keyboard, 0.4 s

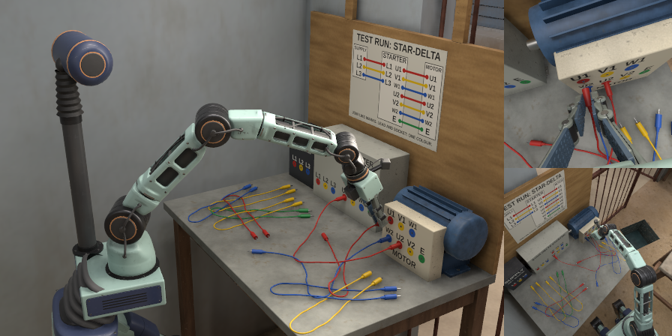R 356 813 1563, 42 87 24, 48 1 -88, 12. Base. Camera 949, 0 38 92, 100 1 0

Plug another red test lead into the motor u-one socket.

> d13 r1 w9 l1 x12
